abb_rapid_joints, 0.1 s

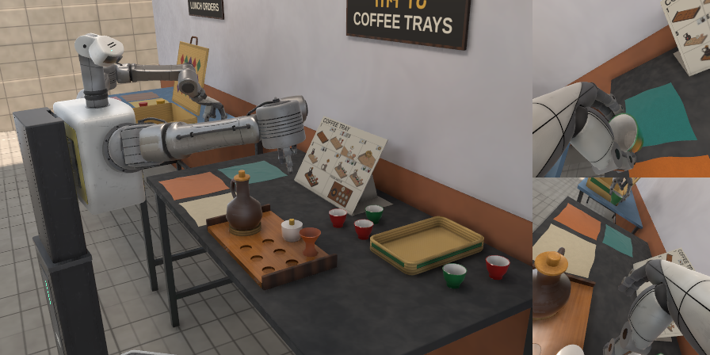R joints 85 76 -81 125 94 -44 5, 578 -177 255, 1 -2 -100, 46 89 -2, 85, tips 10 0 134, 25 101 135, 7 101 135, -11 44 71. L joints 70 88 -68 98 -106 58 -134, 638 426 243, 1 0 -100, -98 -21 -1, 49, tips 13 -17 134, 26 -82 135, 6 -83 135, -11 -47 60. Torso joints 725. Base. Camera -334 -1502 828, 50 79 -36, 84 -54 -4
T_ROB_R: MoveAbsJ [85.1,76.3,-80.6,125.5,93.6,-43.9,5.4], vmax, fine, tool0;
T_ROB_R: g_MoveTo 84.7;
T_ROB_R: Set_thumb [10.4,0.4,133.8];
T_ROB_R: Set_index [25.3,101.3,135.4];
T_ROB_R: Set_middle [7.3,101.3,135.3];
T_ROB_R: Set_ring [-10.8,43.6,70.9];
T_ROB_L: MoveAbsJ [70.0,88.2,-67.9,97.6,-106.3,58.0,-134.1], vmax, fine, tool0;
T_ROB_L: g_MoveTo 49.2;
T_ROB_L: Set_thumb [13.1,-16.8,133.6];
T_ROB_L: Set_index [25.7,-81.7,135.1];
T_ROB_L: Set_middle [6.4,-82.7,135.2];
T_ROB_L: Set_ring [-10.7,-47.0,60.1];
Set_torso [724.8];
Set_base [0.0,0.0,0.0];

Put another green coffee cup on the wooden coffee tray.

T_ROB_R: MoveAbsJ [84.9,76.6,-83.2,122.7,88.4,-42.1,12.2], vmax, fine, tool0;
T_ROB_R: g_MoveTo 84.8;
T_ROB_R: Set_thumb [10.2,0.5,133.8];
T_ROB_R: Set_index [25.3,101.5,135.4];
T_ROB_R: Set_middle [7.3,101.5,135.3];
T_ROB_R: Set_ring [-10.8,43.1,70.2];
T_ROB_L: MoveAbsJ [70.1,88.2,-67.8,97.6,-106.2,58.1,-134.1], vmax, fine, tool0;
T_ROB_L: g_MoveTo 34.6;
T_ROB_L: Set_thumb [16.0,-26.6,132.7];
T_ROB_L: Set_index [24.6,-77.4,134.5];
T_ROB_L: Set_middle [6.3,-77.7,134.2];
T_ROB_L: Set_ring [-10.7,-47.1,60.1];
Set_base [0.1,0.0,0.0];
